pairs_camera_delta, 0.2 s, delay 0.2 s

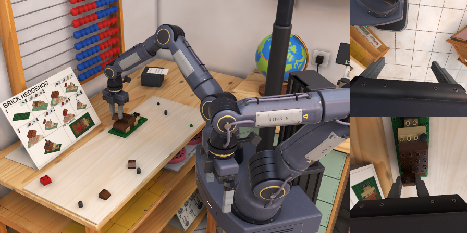R -263 -7 1857, -1 87 50, 88 25 -41, 30. L 109 191 1039, -1 87 50, 26 48 -84, 110. Base. Camera 1021, 1 -87 -50

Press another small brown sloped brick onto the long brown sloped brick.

R: position x=+1 y=+14 z=+11 grip=-30 | L: position x=+0 y=+0 z=+0 | base forward=+0 left=+0 turn_left=+0.0
